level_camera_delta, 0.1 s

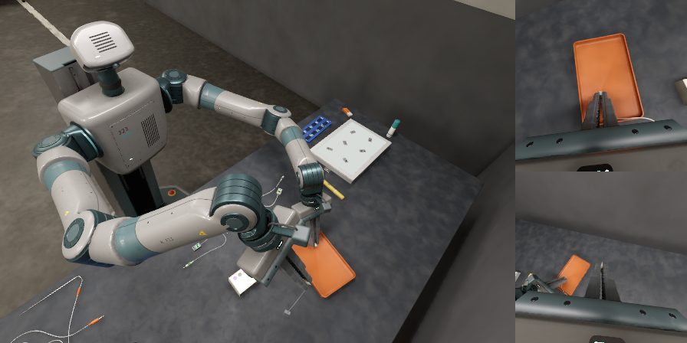R 135 566 195, 54 83 -15, -55 21 -81, 5. L 258 867 431, 20 91 -37, -87 -1 -49, 7. Camera 889, 6 76 64, 100 -8 0

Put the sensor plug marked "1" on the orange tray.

R501504502500499500495 L499500500500500500515
